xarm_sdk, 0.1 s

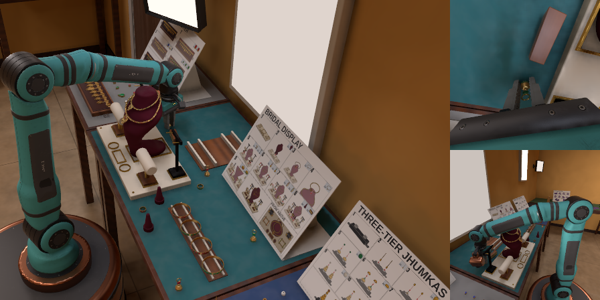R 496 350 19, 0 0 -100, -70 -71 0, 19. Camera 473 -1267 1125, 12 79 -60, 99 -11 6
arm.set_servo_cartesian([495.9, 350.2, 19.0, 180.0, -0.2, -44.6])
arm.set_gripper_position(146)

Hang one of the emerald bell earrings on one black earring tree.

arm.set_servo_cartesian([504.1, 344.3, 57.1, 179.9, -0.2, -48.4])
arm.set_gripper_position(0)
